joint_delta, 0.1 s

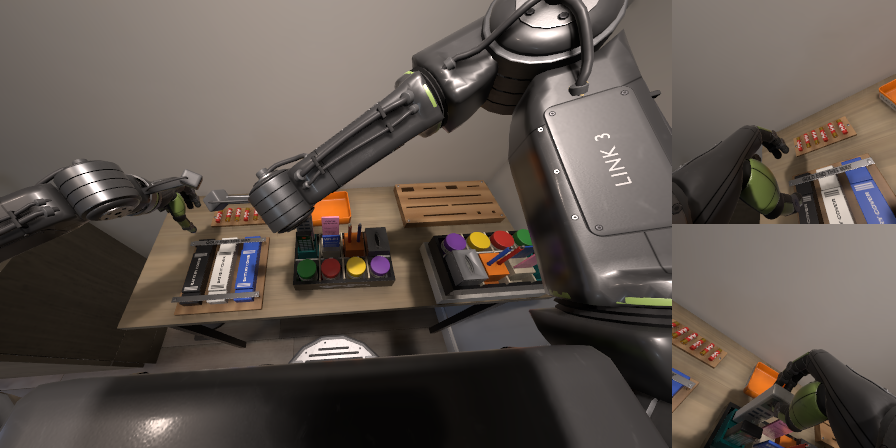R joints 113 0 -112 115 61 -84 123, 416 60 228, 17 -2 -99, 98 -5 17, 13, tips 15 31 124, 24 59 125, 6 60 125, -10 43 56, -22 42 51. L joints 74 77 -78 132 50 -77 73, 423 313 201, 0 0 -100, -97 -25 0, 57, tips 15 -10 124, 24 -83 126, 7 -83 125, -10 -41 66, -22 -39 60. Torso joints 464. Base. Head -3 56. Camera 94 -1 621, 56 -4 -83, -6 -100 0

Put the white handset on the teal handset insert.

R497495499495503495503487t502519494i498490496m500492496r500499500l500500500 Lt500500500i500500500m500500500l500500500 B500500500 E500500
